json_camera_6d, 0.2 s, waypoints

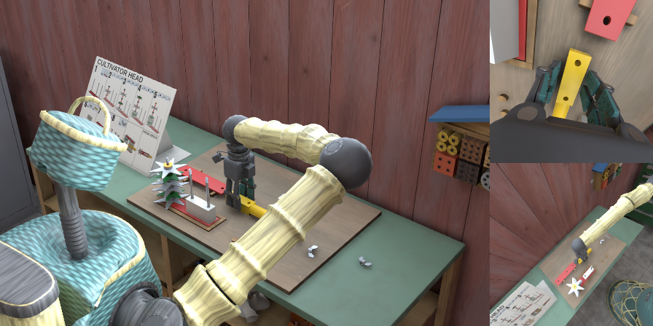R -13 104 1963, 3 85 53, 67 -41 62, 47. Camera 1194, -3 -84 -54
{"arm": {"position": [-0.013, 0.104, 1.963], "rotation": [-0.746, -0.336, 0.575, 0.666, -0.410, 0.623], "gripper": 0.047}}

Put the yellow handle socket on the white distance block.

{"arm": {"position": [-0.013, 0.104, 1.962], "rotation": [-0.746, -0.340, 0.573, 0.666, -0.412, 0.622], "gripper": 0.047}}
